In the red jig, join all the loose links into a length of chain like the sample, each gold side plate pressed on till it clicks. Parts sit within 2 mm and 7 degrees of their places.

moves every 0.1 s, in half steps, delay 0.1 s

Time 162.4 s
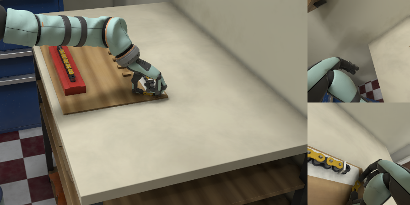C533 R502648495500600500598500482015t514520590i514557591m505536561e415587464 L397562610500600500427500432081t513510603i518411604m503410605e320519639

R476500511i500498500m500500498
R466500513t500502500i500497500m500500498
R462500517
R460500517
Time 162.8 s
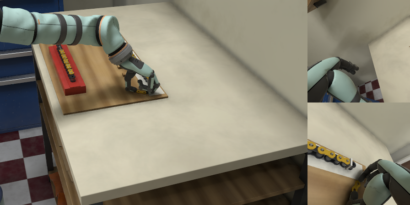C533 R497647497501600500598499482014t514520591i514557592m505537558e413585462 L397562610500600500427500432081t513510603i518411604m503410605e320519639

R462502517
R464502515
R472502513
R482502508
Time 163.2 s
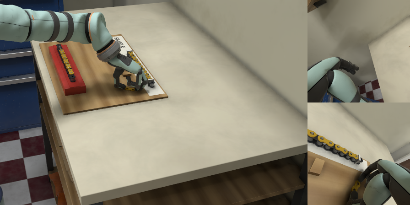C533 R489647500501600500598499482014t514520591i514557592m505536558e411582459 L397562610500600500427500432081t513510603i518411604m503410605e320519639

R490502502
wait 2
Rt500501499i500498499
R498500500t500501500i500499500
Rt500499500i500501500
Rt500498500
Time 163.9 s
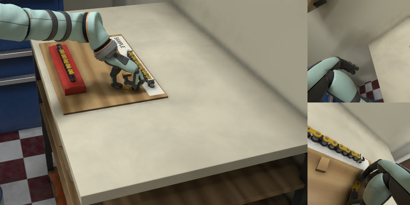C533 R488647501500600500598500482014t514520591i514557592m505536558e411581458 L397562610500600500427500432081t513510603i518411604m503410605e320519639

Rt500497500i500503500
R498496500500498500500t500497500
R498490500500490500500i499504500
R498484500500478500500m500500502
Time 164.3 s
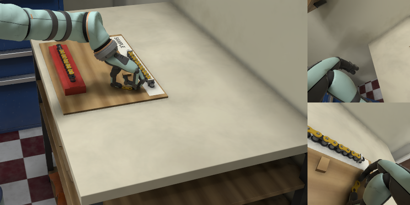C533 R488647501500600500598500482018t514518591i514559592m505536558e411581458 L397562610500600500427500432081t513510603i518411604m503410605e320519639

R498482502500458500500m500500503
R496486500500440500500t500503500i500497500m500500504
R496494500500428502500t501506500i501495500m500500503
R498498500500420502500i501495500
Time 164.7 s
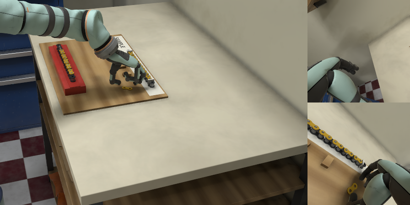C533 R488644501500600500599500513019t514517591i514561592m505536560e409575455 L397562610500600500427500432081t513510603i518411604m503410605e320519639

R502498500500418500500t500504500i500496500
R502498500502416498500i500498500
R498500502502414498500
R498500502502416500500t500499499i501498499
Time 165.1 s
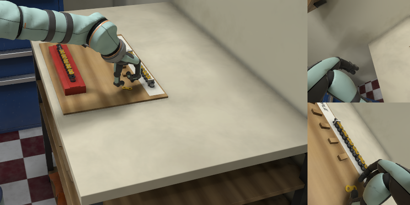C533 R488643501500600499574501568011t514523591i514556592m505536562e409580455 L397562610500600500427500432081t513510603i518411604m503410605e320519639

R498500504502430500500t500498500i500499500
R498500504500450500500t500500499i500498499
R498502500498472500500i499501500
R496504500498488500500t500502500i500501500
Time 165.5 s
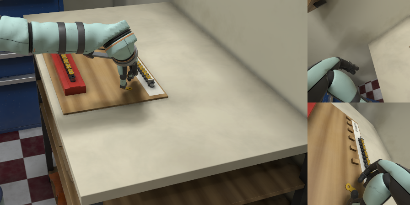C533 R488643502500600501530499595011t514522591i515555591m505536562e413590464 L397562610500600500427500432081t513510603i518411604m503410605e320519639

R496504500
hold
hold
R498510502
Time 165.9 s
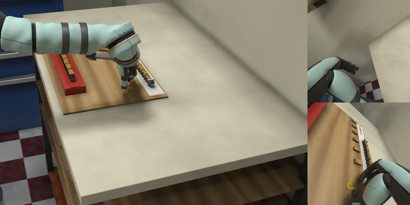C533 R488644502500600500525500597010t514523591i515555591m505536562e414591466 L397562610500600500427500432081t513510603i518411604m503410605e320519639

R498518502t500502500i500497500
R498516500t500504500i500495500
R498512500
Rt500503500i500495500
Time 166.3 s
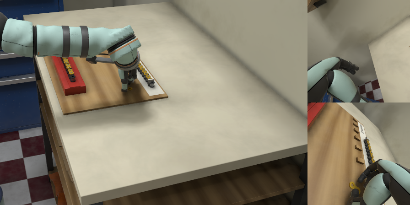C533 R488647502500600500525500597008t514525591i515553592m505536562e415593467 L397562610500600500427500432081t513510603i518411604m503410605e320519639

R496502500t500502500i500495500
Rt500502500
Rt500502500i500495500
Rt500503500i500495500
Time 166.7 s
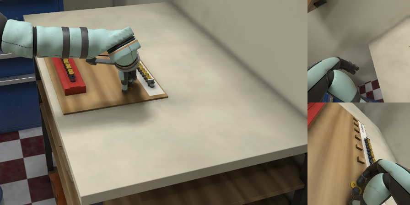C533 R488647502500600500525500597002t514528591i515548592m505536562e414593467 L397562610500600500427500432081t513510603i518411604m503410605e320519639

Rt500504500
Rt500500499i500499499
Rt501503498i501497498m500500498
Rm500500497
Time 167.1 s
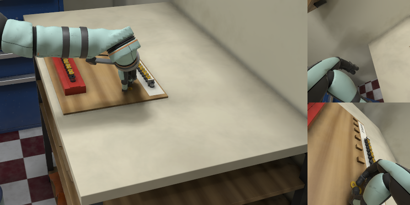C533 R488647502500600500525500597000t514529591i515547592m505536562e414593467 L397562610500600500427500432081t513510603i518411604m503410605e320519639

R498500500t501504498i501496498
R496498500m500500497
R496494502500502500500t500503499i500496499m500500497
R494490502i500497499
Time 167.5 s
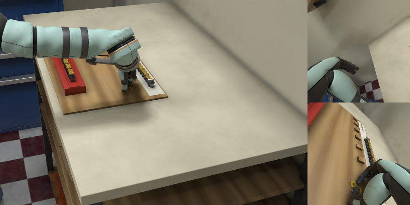C533 R488647502500600500525500597000t515529591i516547592m505536559e414593467 L397562610500600500427500432081t513510603i518411604m503410605e320519639

R490486506500504498500
R486482508500508498500
R480480512502510500500
R474478517502510500500
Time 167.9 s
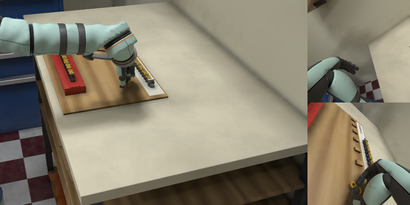C533 R487644503501600499529501596000t514529591i515546592m505536557e413591463 L397562610500600500427500432081t513510603i518411604m503410605e320519639

R470476521500514500500
R469476525500516500500
R465478527500518500500i501497498
R463480527500518500500t501504498i501496498
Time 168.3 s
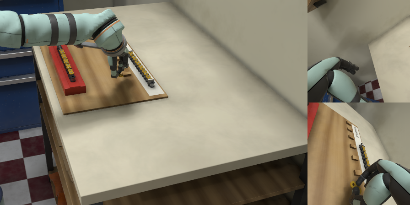C533 R481639508501600499539500592000t514529591i515546592m505536557e409584456 L397562610500600500427500432081t513510603i518411604m503410605e320519639

R461484527502518500500m500501499
R461490529502518502500
R463492529500518502500t500504498
R463494529500520500500
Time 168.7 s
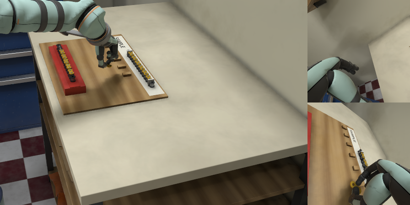C533 R473636514500600500552500586000t515529591i516546592m505537556e406575451 L397562610500600500427500432081t513510603i518411604m503410605e320519639

R463498529502520500500
R461500529502518500500e506438514
R461502527500518500500e508442518
R461502529500518500500
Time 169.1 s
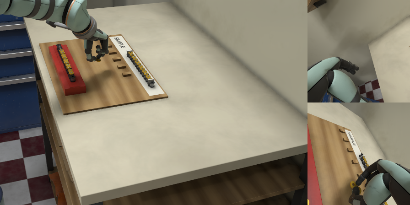C533 R465635520501600500564500577000t515529591i516546592m505537556e406562452 L397562610500600500427500432081t513510603i518411604m503410605e320519639

R461500529500518502500
R461500529500520502500
R463500529502520500500
R463500529502520500500
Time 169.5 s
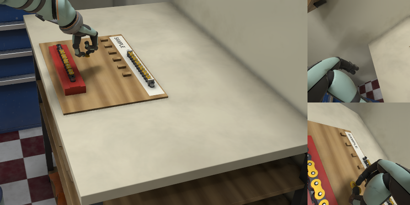C533 R457635527500600499574501567000t514529591i516546592m505537556e407559454 L397562610500600500427500432081t513510603i518411604m503410605e320519639

R461500529500520500500
R461500529500520500500
R463500529500520500500
R463502527500518500500
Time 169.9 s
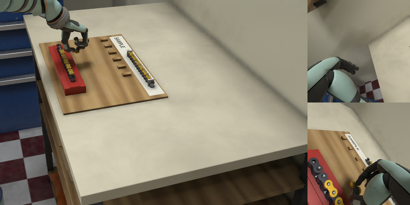C533 R449635533500600500584500555000t514529591i516546592m505537556e408567453 L397562610500600500427500432081t513510603i518411604m503410605e320519639

R465502527500516500500
R467500525500516500500
R469500523500514500500
R474500519500512500500
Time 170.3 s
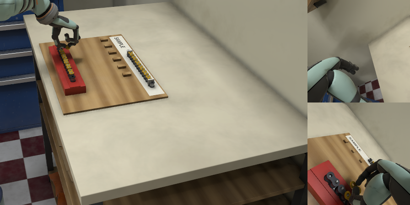C533 R442635539500600500590500543000t514529591i516546592m505537556e410576456 L397562610500600500427500432081t513510603i518411604m503410605e320519639

R480500514500510500500t501503498i500497498
R484500512500506500500
R488502508500504500500m500500501
R490502504500504500500
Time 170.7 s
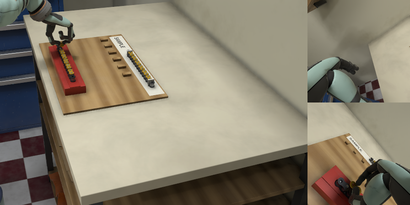C533 R437635542500600500593500536001t515528591i516546592m505537556e412582460 L397562610500600500427500432081t513510603i518411604m503410605e320519639

R492502502500504500500
R496502500
R498504500
R498504500
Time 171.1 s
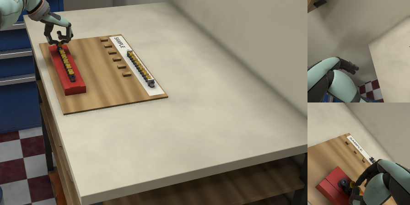C533 R436635543500600500594500534001t515528591i516546592m505537557e413583460 L397562610500600500427500432081t513510603i518411604m503410605e320519639

hold
R498502500
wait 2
R498506498500498500500
R498510498
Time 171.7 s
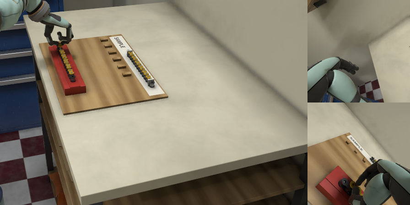C533 R436636543500600500594500534001t515528591i516546592m505537557e413584460 L397562610500600500427500432081t513510603i518411604m503410605e320519639

R496510500
R496508500
R498506500
hold
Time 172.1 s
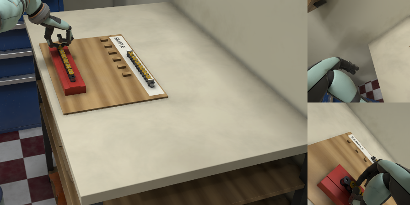C533 R436638543500600500594500535001t515528591i516546592m505537557e412585460 L397562610500600500427500432081t513510603i518411604m503410605e320519639

hold
R498502500t500502499i500499499
R498500500t500500501i500499500
Rt500499500i500501500
Rt500498500i500502500
Rt500497500i500503500
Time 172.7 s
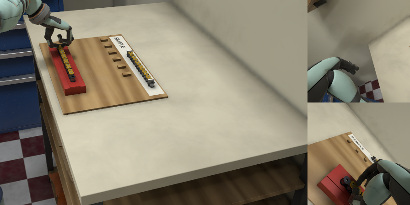C533 R436638543500600500594500535002t515528591i516546592m505537557e412585460 L397562610500600500427500432081t513510603i518411604m503410605e320519639

R496498500t500495500i499507500m500500502
R496490500t500498500m500499503
R498482500m500499504
R498476500
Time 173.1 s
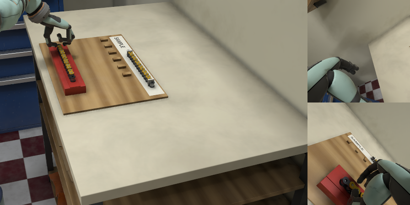C533 R436636543500600500594500535008t514524591i515553592m505537559e412584460 L397562610500600500427500432081t513510603i518411604m503410605e320519639

R498476500m500500502
R498484500m500500502
hold
hold
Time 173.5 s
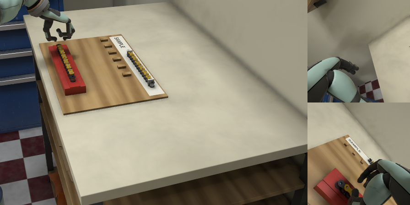C533 R436632543500600500594500535008t514525591i515554592m505536562e413580460 L397562610500600500427500432081t513510603i518411604m503410605e320519639

hold
Rt503502501i500502501m500500501
Rt521512502i498517507m499501512
Rt536526495i499540506m498525539
Rt538540484i503557493m498569538
Rt521547473i508549485m499586514
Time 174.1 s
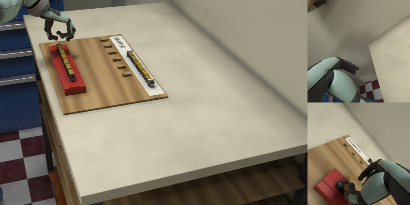C533 R436632543500600500594500535008t532533593i513570599m504537577e413580460 L397562610500600500427500432081t513510603i518411604m503410605e320519639

Rt501542472i507529484m500569490
Rt490528480i506511491
Rt492512492i502500500m500508494
Rt496497503i497482514m500484509
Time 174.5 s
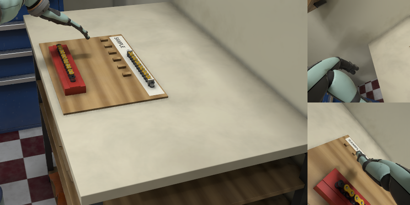C533 R436632543500600500594500535025t554583563i520618584m503622592e413580460 L397562610500600500427500432081t513510603i518411604m503410605e320519639

Rt495482511i493455523m500444513
Rt486469511i494434518m501419486
Rt475461503i497441506m502432465
Rt475466498m502465462
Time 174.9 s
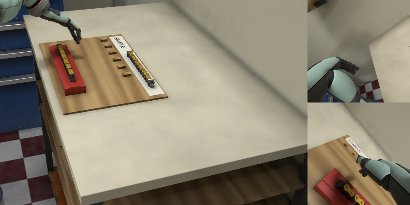C533 R436632543500600500594500535000t544572572i515577607m503572604e413580460 L397562610500600500427500432081t513510603i518411604m503410605e320519639

Rt483479495i500487497
Rt490488498i500496499m500498494
Rt494496497m500499495
R498502498502500496500t497499498i500499500
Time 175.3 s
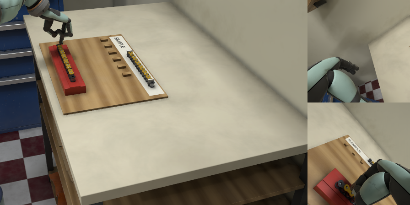C533 R436632543500600500594500535000t522538571i514541605m505537566e413580460 L397562610500600500427500432081t513510603i518411604m503410605e320519639

R496502498504500490500t499499498m500500497
R494500498506500484500t499500498
R494500498508500480500
R494502498508500484500
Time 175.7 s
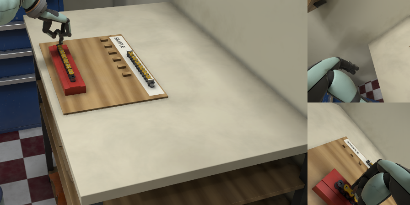C533 R436632543507600502594493535000t518537568i514540605m505537562e412581459 L397562610500600500427500432081t513510603i518411604m503410605e320519639

R496506498504500492500
hold
R498504500
hold
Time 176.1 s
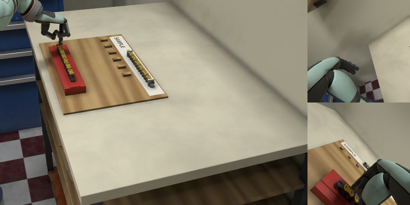C533 R436633542514599506593484534000t518537568i514540605m505537562e410583457 L397562610500600500427500432081t513510603i518411604m503410605e320519639

hold
hold
R496512500
R496524500
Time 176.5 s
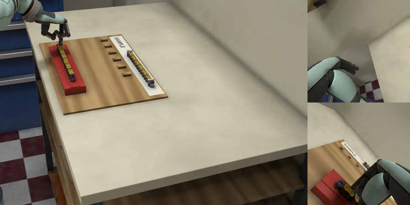C533 R436633542514599506593485534000t518537568i514540605m505537562e410583457 L397562610500600500427500432081t513510603i518411604m503410605e320519639

R498522500500502498500
R498520498
R498520498
R498516498
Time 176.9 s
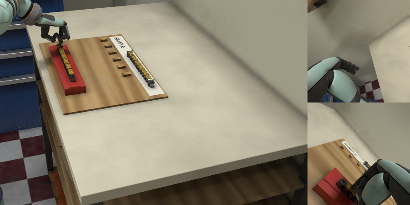C533 R436635542516599506593483534000t518537568i514540605m505537562e409586458 L397562610500600500427500432081t513510603i518411604m503410605e320519639

R498502500
R500486498
R502482492
R502488484
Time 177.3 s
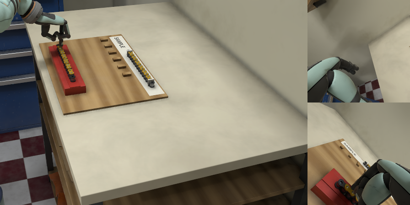C533 R437633542515599505593484534000t518537568i514540605m505537562e410585458 L398562610500600500427500432081t513510603i518411604m503410605e320519639

R507496470
R511502462
R507506474
R504510488
